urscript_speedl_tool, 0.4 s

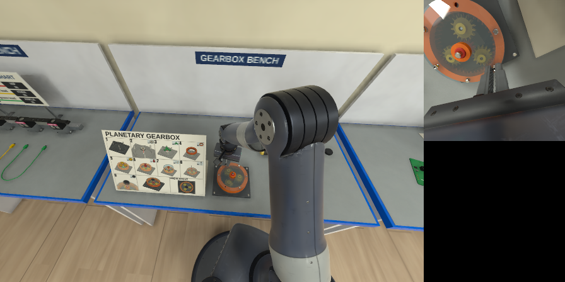R 68 674 380, 1 100 0, -96 0 27, 7. Base. Camera 751, 0 80 61, 100 0 0

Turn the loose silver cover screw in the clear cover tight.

speedl(in_tool([0.002, 0.001, 0.000, 0.00, 0.02, 0.42]), a=5)
rq_move(203)
set_base([0.000, 0.000, 0.000])
